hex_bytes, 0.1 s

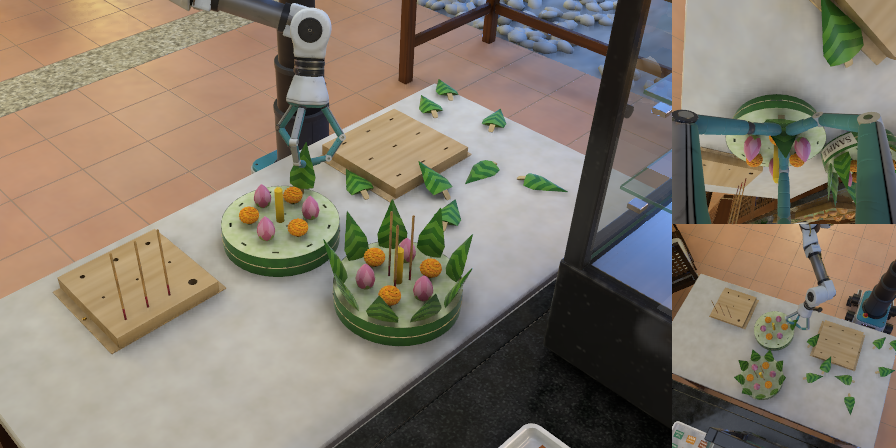R -74 976 1394, -7 93 -37, 70 -22 -68, 10, tips 0 -11 166, 8 5 166, -12 6 167. Base. Camera 1056, -1 62 78, 100 1 0

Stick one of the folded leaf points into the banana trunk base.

802801816800800800FFF800800800800800800800800800800800800
